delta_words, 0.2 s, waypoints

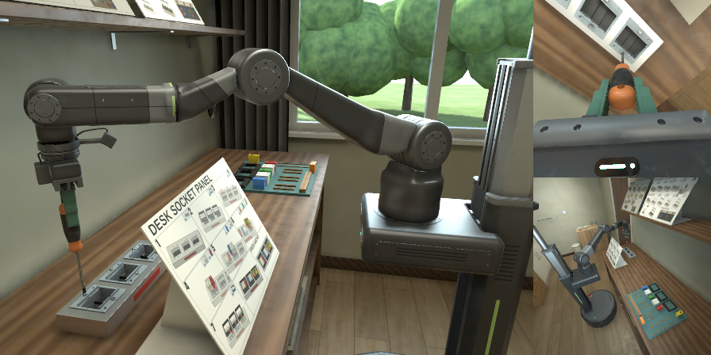R -381 318 708, -1 100 0, 55 0 -84, 31. Base. Camera 541, 0 32 95, 100 0 0

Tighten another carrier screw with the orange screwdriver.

R down 1 away 1 cw 29 close 9 B500500500
